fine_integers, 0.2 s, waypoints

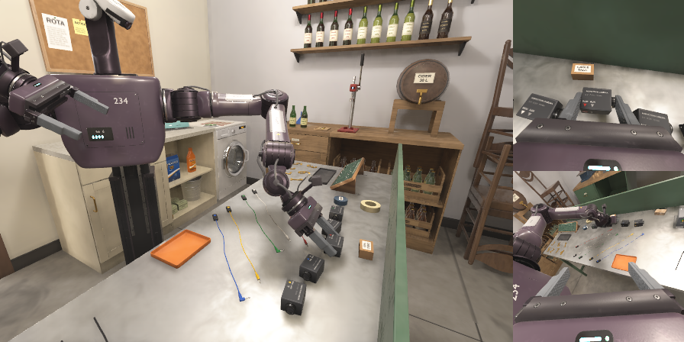R 306 -11 328, 10 84 -53, 88 -33 -35, 110. L 541 517 31, 55 54 -64, 70 -72 0, 59. Camera 967 155 400, -89 32 -32, 34 94 1
30631,-1123,32824,-19359,-10899,-7296,11000,54088,51712,3101,-23985,-9731,-11177,5947

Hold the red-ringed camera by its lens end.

30593,-1140,32838,-19347,-10902,-7317,11000,53897,51184,5672,-24255,-9352,-11283,4967
